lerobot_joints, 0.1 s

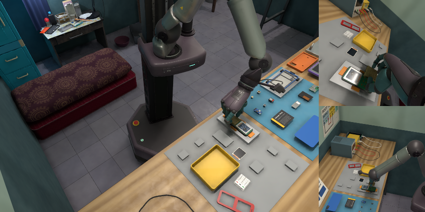R joints -44 34 -18 107 142 -50 -51, 487 111 855, 8 2 -100, 33 -94 1, 18, tips 17 23 107, 18 68 108, 6 45 64, -10 43 57, -22 42 52. Torso joints 618. Base. Camera 886 -327 1550, -62 21 -76, 34 94 -2
{"j1.pos": -44.2, "j2.pos": 33.8, "j3.pos": -17.7, "j4.pos": 107.2, "j5.pos": 142.4, "j6.pos": -49.7, "j7.pos": -51.5, "grip.pos": 19, "thumb_x.pos": 16.8, "thumb_y.pos": 23.4, "thumb_z.pos": 107.5, "index_x.pos": 18.4, "index_y.pos": 67.6, "index_z.pos": 108.3, "middle_x.pos": 6.4, "middle_y.pos": 45.3, "middle_z.pos": 63.8, "ring_x.pos": -9.7, "ring_y.pos": 43.1, "ring_z.pos": 56.8, "little_x.pos": -22.0, "little_y.pos": 41.8, "little_z.pos": 51.7, "t1.pos": 617.8, "forward.pos": 0.0, "left.pos": 0.0, "turn_left.pos": 0.0}

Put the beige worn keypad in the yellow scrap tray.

{"j1.pos": -47.3, "j2.pos": 33.7, "j3.pos": -26.9, "j4.pos": 113.2, "j5.pos": 130.8, "j6.pos": -37.0, "j7.pos": -38.1, "grip.pos": 3, "thumb_x.pos": 17.8, "thumb_y.pos": 39.3, "thumb_z.pos": 100.5, "index_x.pos": 20.4, "index_y.pos": 51.9, "index_z.pos": 100.2, "middle_x.pos": 6.5, "middle_y.pos": 45.2, "middle_z.pos": 63.8, "ring_x.pos": -9.8, "ring_y.pos": 42.4, "ring_z.pos": 57.3, "little_x.pos": -21.6, "little_y.pos": 41.3, "little_z.pos": 52.0, "t1.pos": 618.0, "forward.pos": -0.1, "left.pos": 0.1, "turn_left.pos": 0.0}
